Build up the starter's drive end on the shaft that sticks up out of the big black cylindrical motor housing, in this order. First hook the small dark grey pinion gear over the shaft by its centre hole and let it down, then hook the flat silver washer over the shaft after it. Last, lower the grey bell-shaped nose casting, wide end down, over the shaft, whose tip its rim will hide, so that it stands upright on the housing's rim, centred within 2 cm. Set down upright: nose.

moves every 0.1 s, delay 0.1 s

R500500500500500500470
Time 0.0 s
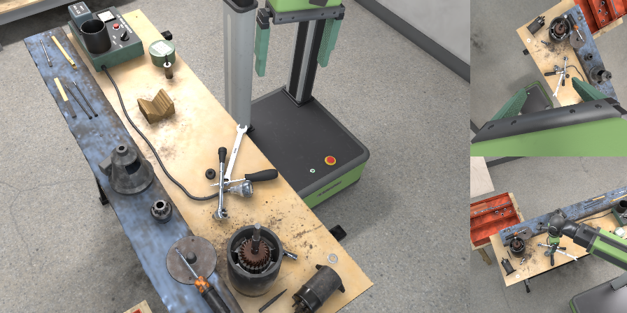C554 R526626390496600492404494473110e537559419

R496500498498501500500
R491499494496503500500
R482498489492507500500
R473495484488510499500
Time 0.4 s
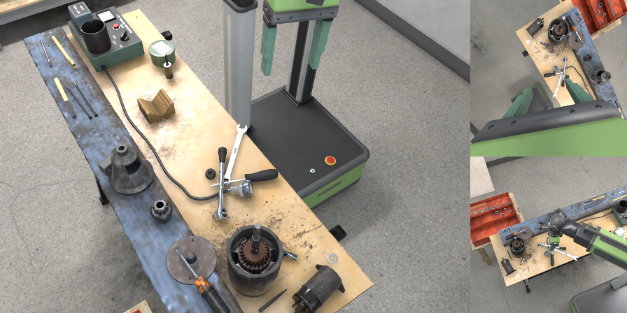C554 R524626390495599490403493475080e536560420

R464493480484513499500
R458490479481514499500
R454488479480515500500
R452485481480516500500
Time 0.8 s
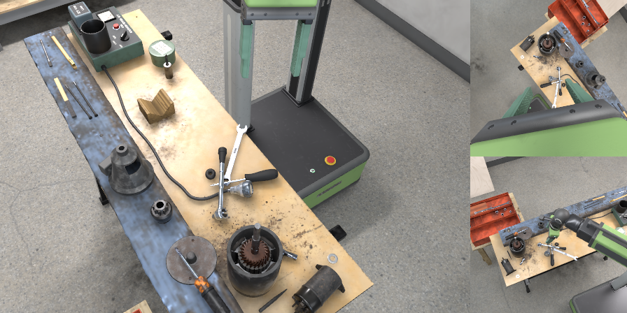C554 R514624384494597475401491489080e529559423

R450483482480516500500
R448481485480517500500
R447479488480517500500
R446477491480517501500
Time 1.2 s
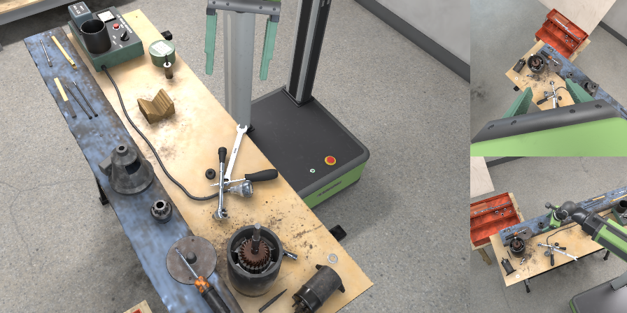C554 R498619379488589457401491508080e519559429

R445475493480517501500
R444474496480517501500
R444473499481516501500
R445472502481516501500
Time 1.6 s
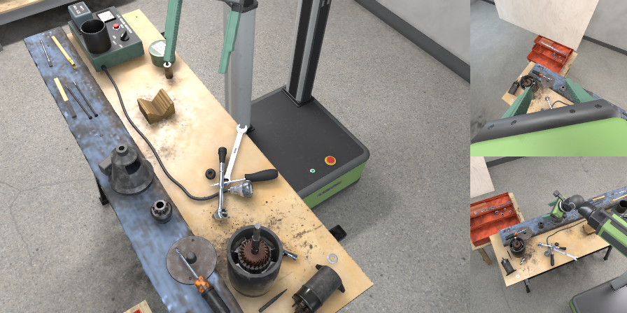C554 R481612377479579442404494527080e511559435

R451474504483514502500
R460478505486512501500
R472484504491509501500
R484490502
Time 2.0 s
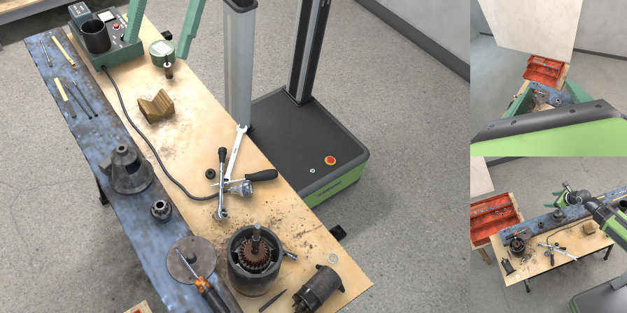C554 R467605378469568433409499541080e504559442

hold
R497498500499501501500
hold
R500500500
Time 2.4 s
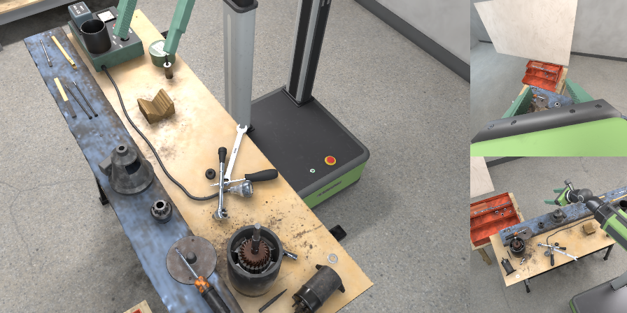C554 R464603379467566432410500544080e502559443

hold
R501501500
R500503500
R500507500e500507500
R500511500e500512500
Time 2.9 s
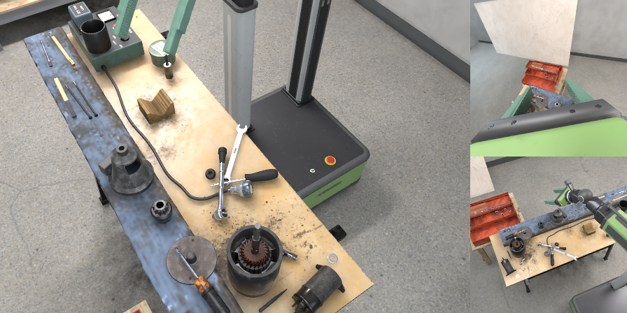C554 R464604379466565432410500544080e503560443

R500516500e500516500
R500521500e500521500
R500525500e500525500
R500530499e499528499
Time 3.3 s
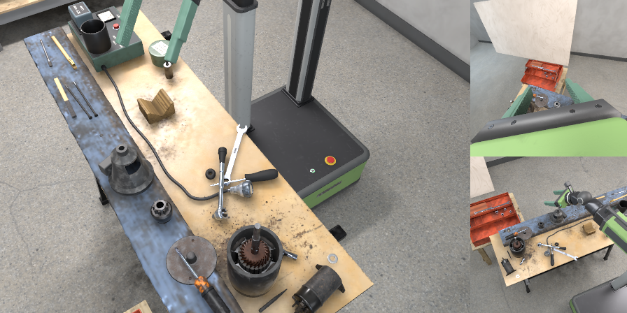C554 R464609379466565432410500544080e503564443

R500534499e499530498
R500538499e498531497
R501538500e498532497
R501537500e499532498
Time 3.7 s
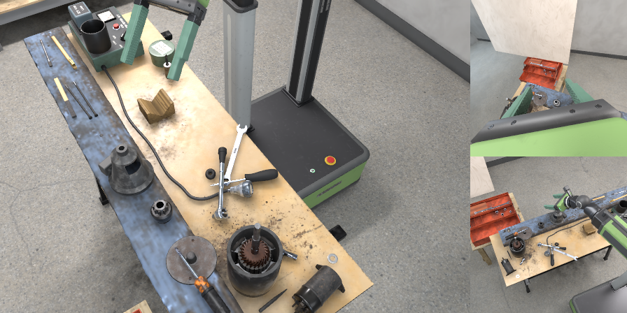C554 R464618379467566433410500544080e502573443

R500535500e500532500
R500535500e499532499
R500534500e499532500
R500536500e499532499
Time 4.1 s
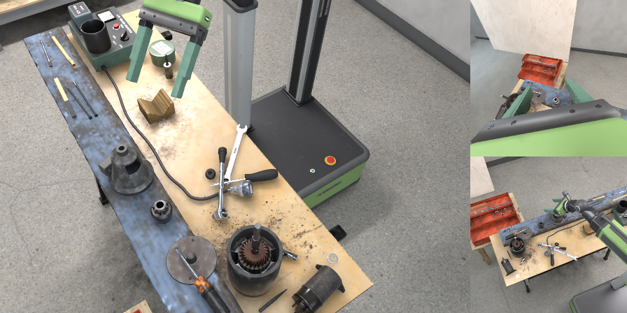C554 R464629379467567433410500544080e502583443

R500536500e499532499
R500536500e499532499
R500535500e499532499
R500534500e500532500
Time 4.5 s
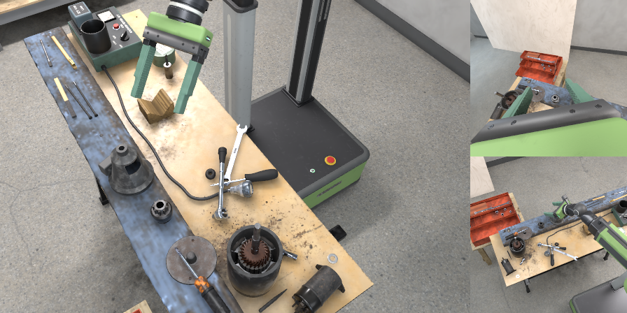C554 R464639379467567433410500544080e502593442

R500534500e500532500
R500535500e500532500
R500535500e499532499
R500536500e499532499
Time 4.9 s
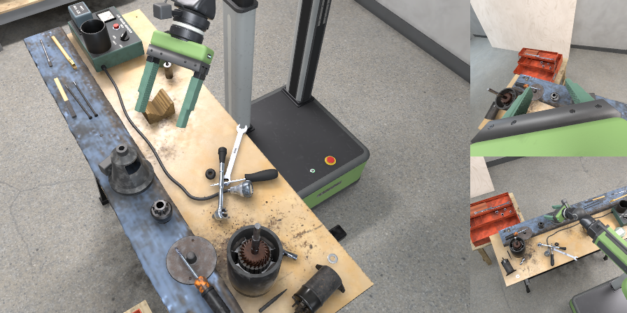C554 R464649379467567433410500544080e502603443

R500534500e500532500
R500534500e500532500
R500534500e500532500
R500535500e500532499
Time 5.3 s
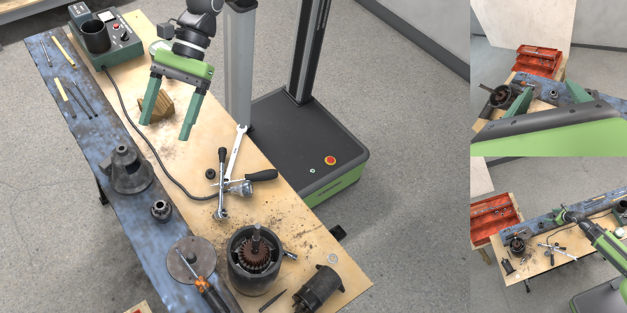C554 R464659379467567433410500544080e502613443

R500535499e499532499
R501535499e500532499
R501536499e499532499
R501535500e500532500
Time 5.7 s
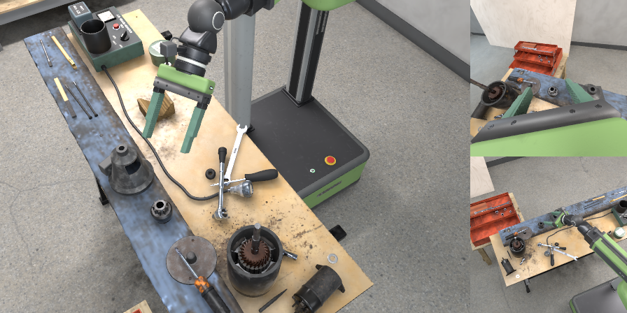C554 R464669379467567433410500544080e502623443

R500536500e499532499
R500534500e499532500
R500535500e499532500
R500534500e499532500
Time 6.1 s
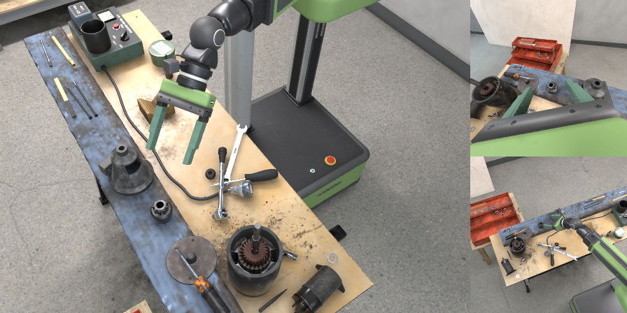C554 R464679379467567433410500544080e502633442

R500535500e499532500
R500535500e499532499
R500535500e499532500
R500534500e499532500
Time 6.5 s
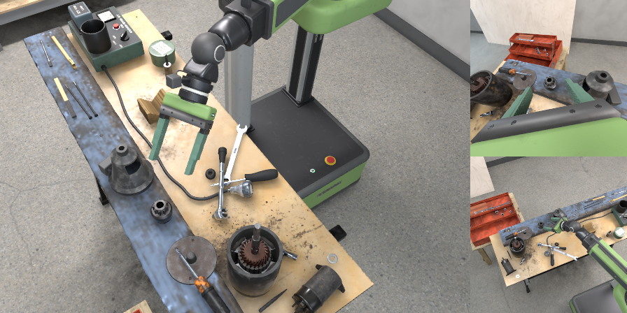C554 R464689379467567433410500544080e502643443

R500532500e500532501
R500529500e501532502
R500525500e501528502
R500520500e501522502
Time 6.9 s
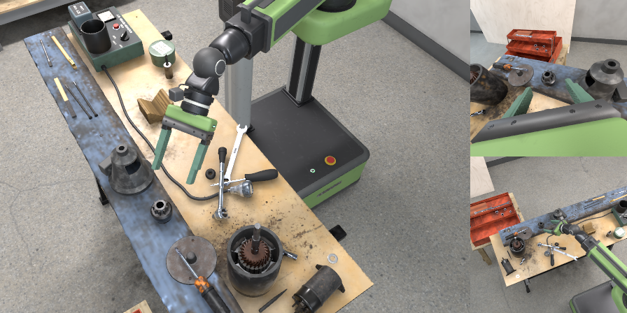C554 R464698379466566433410500544080e502653443

R500515500e500516501
R500510500e500510500
hold
hold
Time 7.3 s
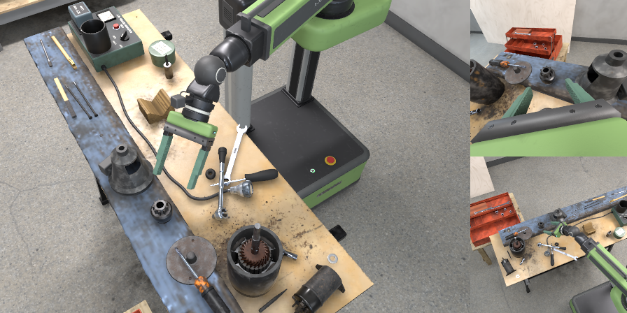C554 R464703379466565432410500544080e502659443

hold
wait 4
R498504493502500499500
R494510485505499497500
R489517475509499495500
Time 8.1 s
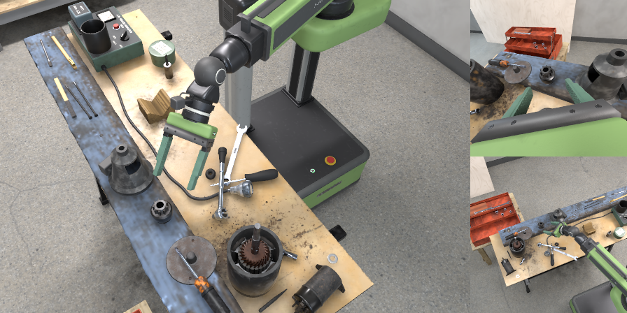C554 R464704378467566433410500544080e502659443

R485522468512499494500
R484522467513500494500
R486520470512500494500
R488516476510501496500
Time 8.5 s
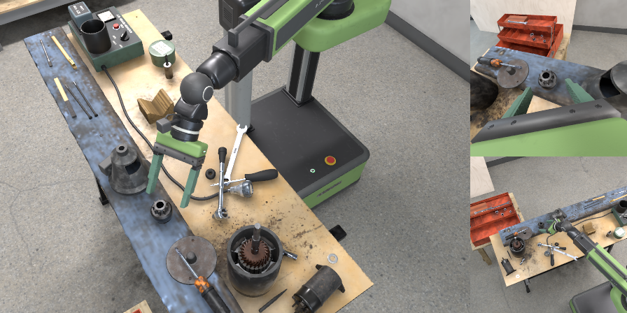C554 R459710369471575441410500544080e495659430

R491512482508501497500
R494508488
R497504494503500499500
hold
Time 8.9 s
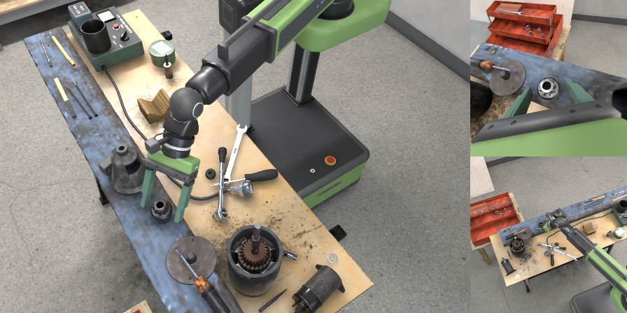C554 R456713363474581447410500544080e490659419

R500500499500500500460
R500500500500500500460
R500500500500500500460
R500500500500500500460
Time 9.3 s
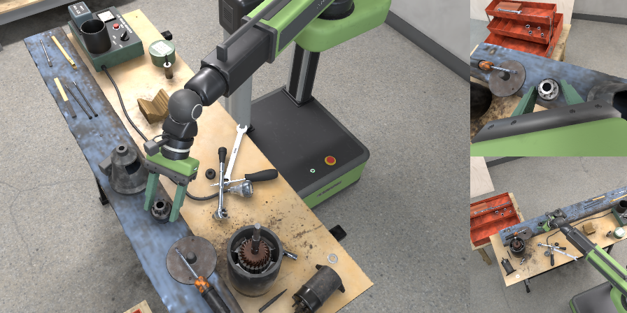C554 R456714363474581448410500544051e489659418

R500500500500500500490
R500500500500500500490
R500500500500500500490
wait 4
R500499500
R500495500e500495500
R500489500e500489500
R500482500e500481499
R500475500e500476501
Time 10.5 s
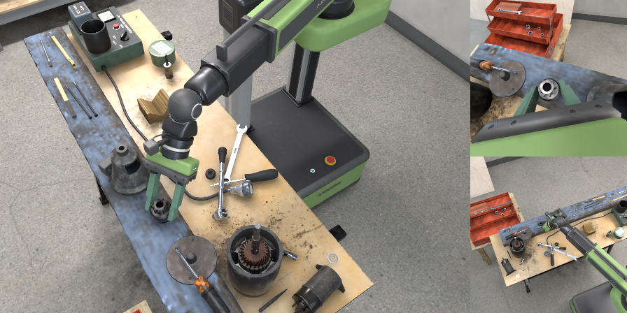C554 R456713363474581448410500544050e489658418

R501468500e501472503
R501461500e503469505
R501461500e503468505
R500461500e502468504
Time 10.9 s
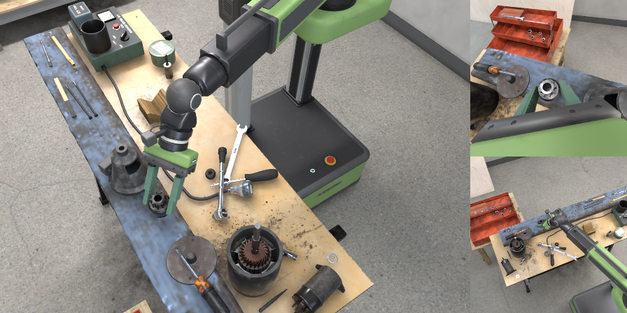C554 R456705363474581447410500544050e489651418

R500463500e500468502
R500464501e500468501
R500463501e500468502
R500463501e500468501
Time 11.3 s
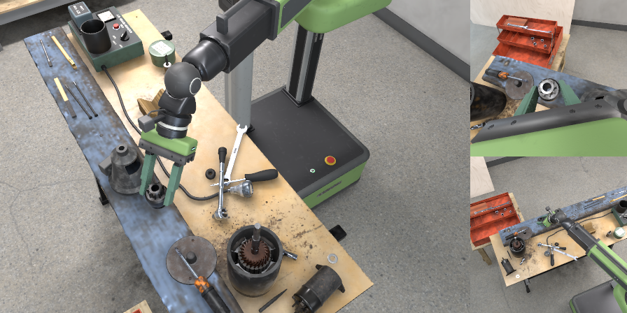C554 R456694363473580446410500544050e490641419

R500464500e500468501
R500464500e500468500
R500464500e500468500
R501464500e500468500
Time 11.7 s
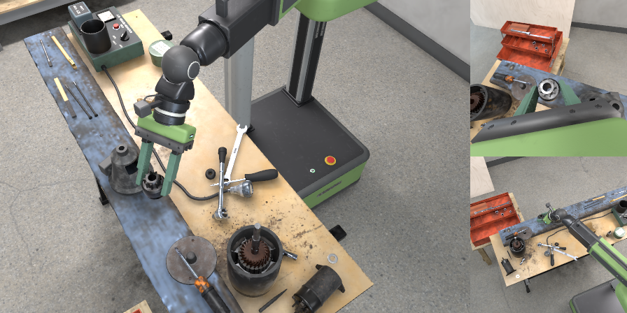C554 R456684363473580446410500544050e489631419

R501464500e500468500
R501464500e501468501
R500464500e500468501
R500464500e500468501
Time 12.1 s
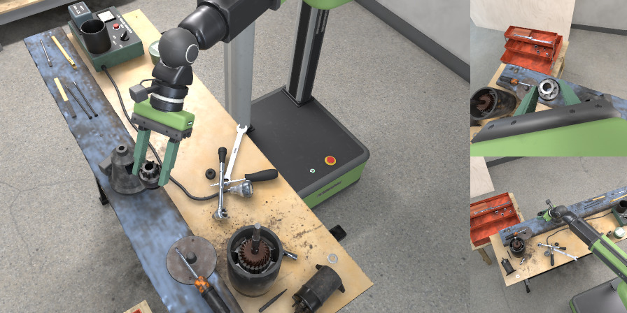C554 R456674363473580446410500544050e490621419

R500465500e500468500
R500468500e499468499
R500473500e498471497
R500480500e498479497
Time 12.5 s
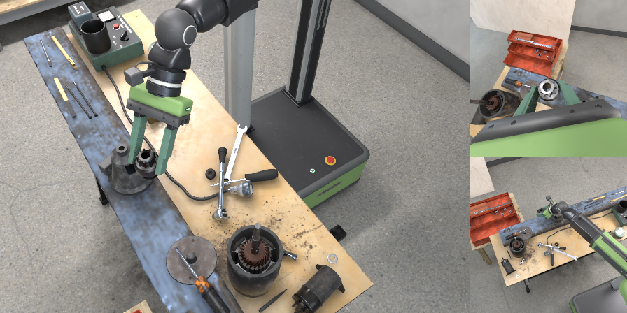C554 R456664363473580447410500544050e489611419

hold
hold
hold
hold
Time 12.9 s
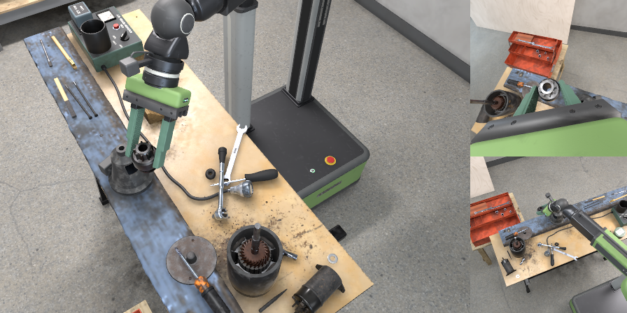C554 R456660363474581448410500544050e489605418

R509499494500498500500
R519499486500495500500
R533499475500491500500
R545499466500488500500
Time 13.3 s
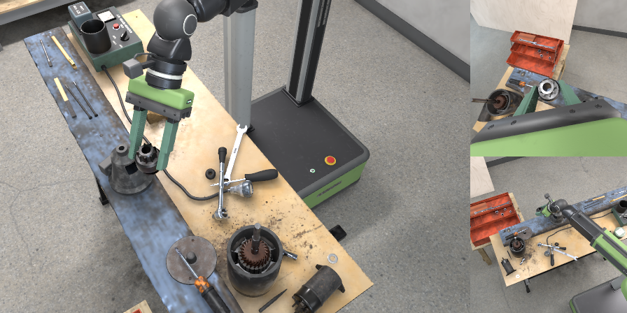C554 R459659361475581447409500542050e490605417

R555500461500486500500
R562499458500484500500
R566499458500484500500
R568499459500483500500
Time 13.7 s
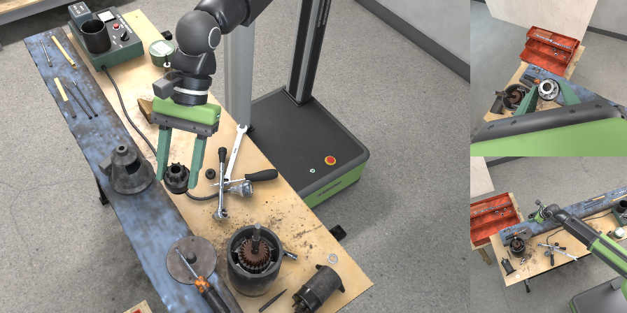C554 R475660349483581444404499528050e498605409

R568499462500484499500
R566499465500484499500
R559499471500486500500
R552498476499488500500
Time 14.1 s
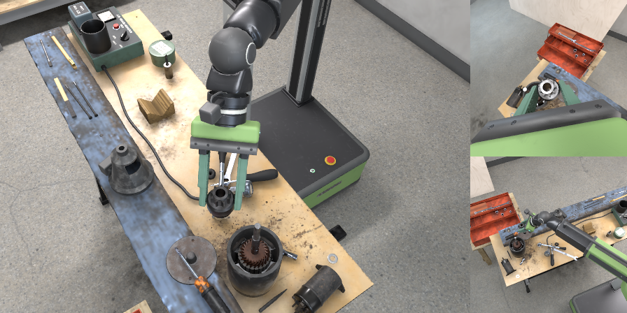C554 R495660337493581442401499512050e510605399

R541498482499490500500
R531498487499492500500
R519499492
hold
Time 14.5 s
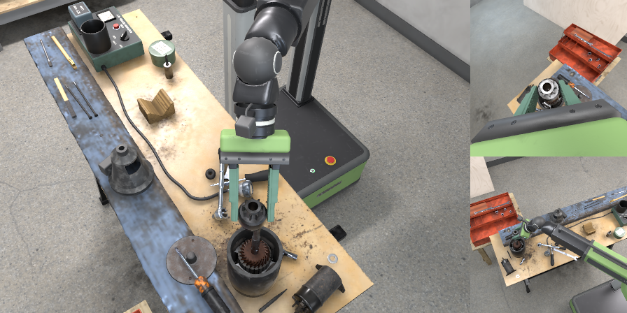C554 R508659331499581441400499501050e518605394

hold
hold
R501499500
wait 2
R500502500
R500508500e499509500
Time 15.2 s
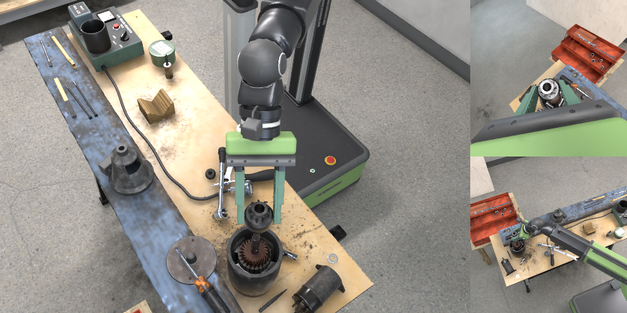C554 R510659330499581441400499500050e519605393

R500518500e499517499
R500527500e499525498
R500533501e499530498
R500534501e499532499
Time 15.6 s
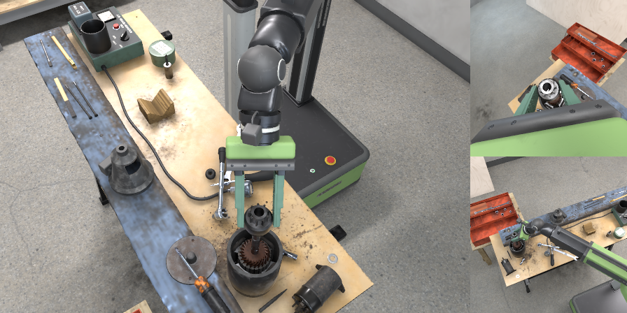C554 R510663330499581441400499500050e519609393

R500529501e500530501
R500520500e500522500
hold
hold
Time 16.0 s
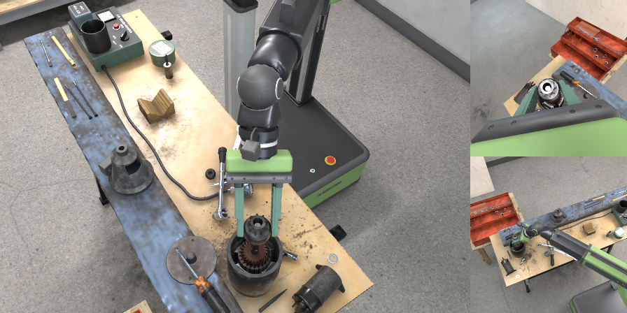C554 R509673330499581441400499500050e519618393

hold
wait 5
R500501501
R500502501
R500503501
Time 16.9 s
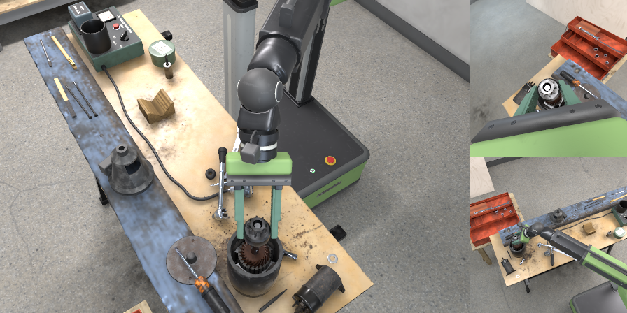C554 R509674330499581441400499500050e519619393

R500504500
R501505500
R501504500
R501503500
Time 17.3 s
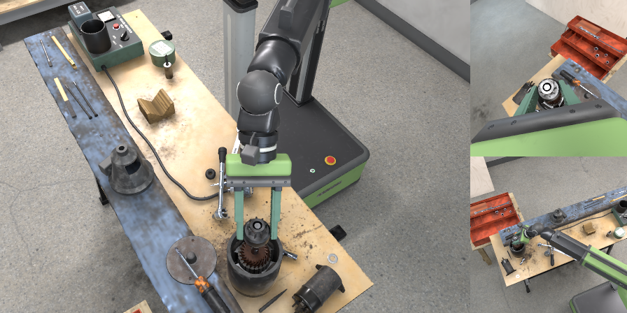C554 R509675330499581441400499500050e519621393

hold
hold
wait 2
R500501501
R500507501e499508500
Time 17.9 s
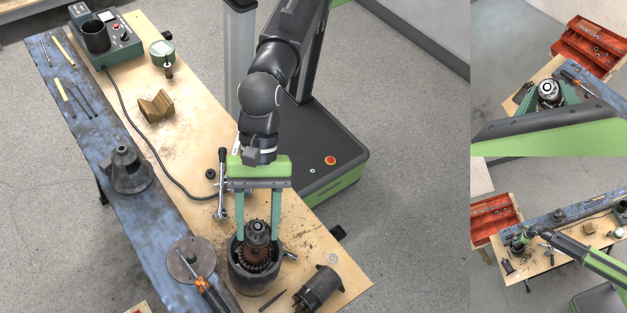C554 R510676330499581441400499500050e519621393

R500517501e499516499
R500527500e499525498
R500533500e499530497
R500534500e499532498
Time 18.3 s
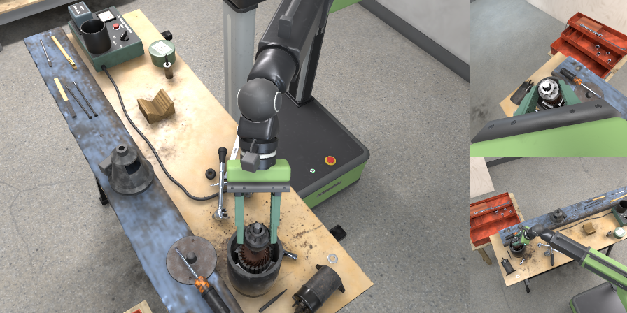C554 R510681330499581441400499500050e519625393

R500530500e499531501
R500521500e499523500
hold
R500504501500500500500
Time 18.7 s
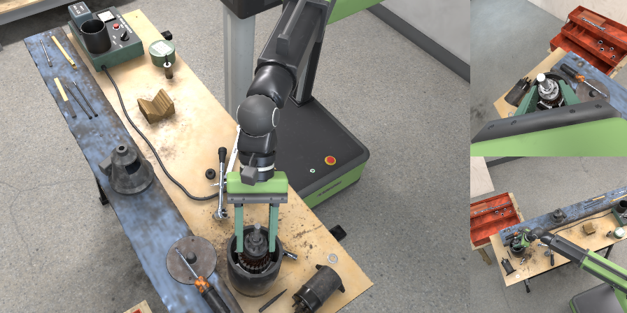C554 R510689330499581441400499500050e519635393

hold
hold
hold
R500500500500500500518
hold
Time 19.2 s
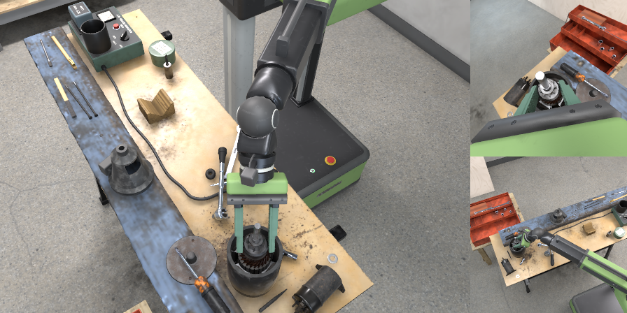C554 R509690330499581441400499500050e519636393

hold
hold
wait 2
R500498508499500500500
R500495517497500499500
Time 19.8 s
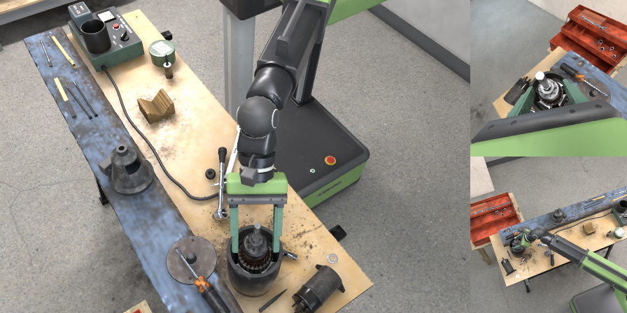C554 R509690330500581441400499500068e519636393

R503491531494500499500
R509487539491500499500
R525487534491498500500
R542489522493495500474
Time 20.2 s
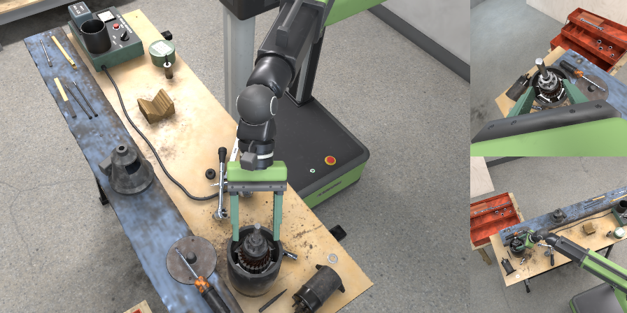C554 R510688337500578437400500500068e520636402

R557492508495493500500
R564495499496492500500
R568496496497491499500
R568496496498491499500
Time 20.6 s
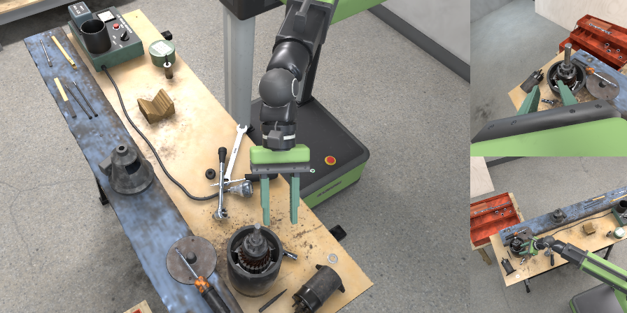C554 R525685342503573432400499494042e531636411

R567496497498491499500
R563497498498492499500
R554497500498493499500
R543498501498494499500
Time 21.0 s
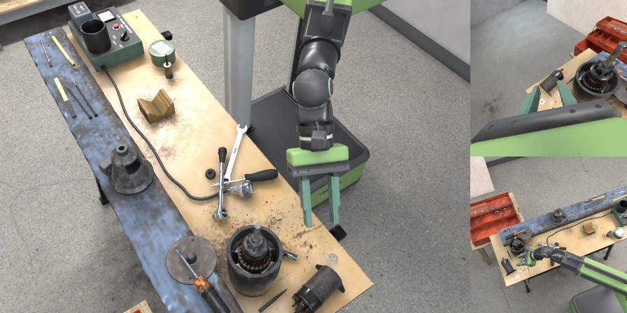C554 R545684341510572431401500485042e545636411

R528498501
hold
R506499500500499500500
hold
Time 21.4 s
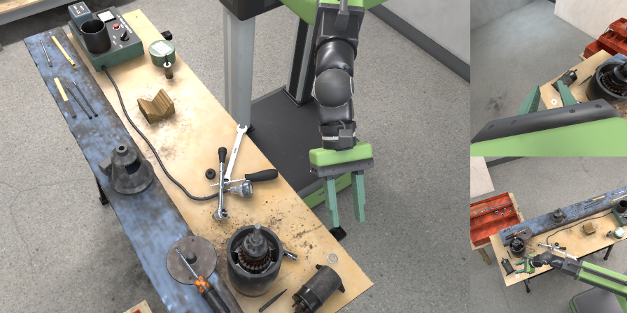C554 R556684341514571431402500481042e551636412

hold
hold
hold
R500503500e500504500
R500509500e500509500
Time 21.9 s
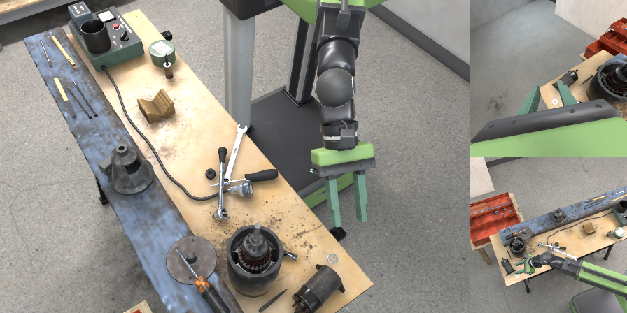C554 R556683341514571431402500480042e552636412

R500517500e500517500
R500526500e500524498
R500533500e500529497
R500538500e500531495
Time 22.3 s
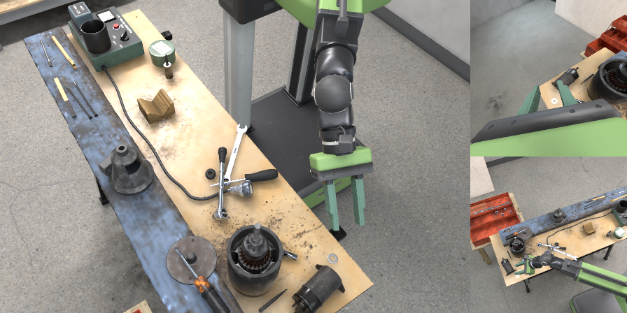C554 R556688341514571431402500480042e552640412

R500537500e500532497
R500537500e500532497
R500535500e500532499
R500535500e500532499
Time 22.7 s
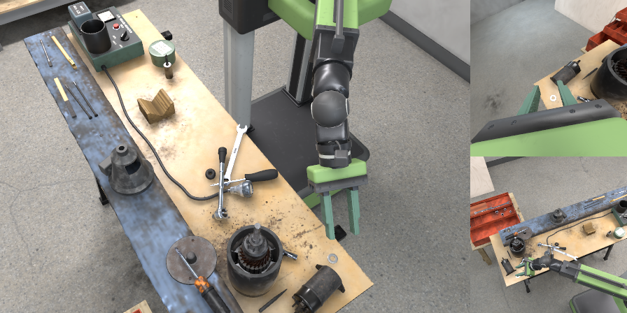C554 R556699341514572432402500480042e552650411

R500535500e500532499
R500535500e500532499
R500536500e500532499
R500535500e500532499
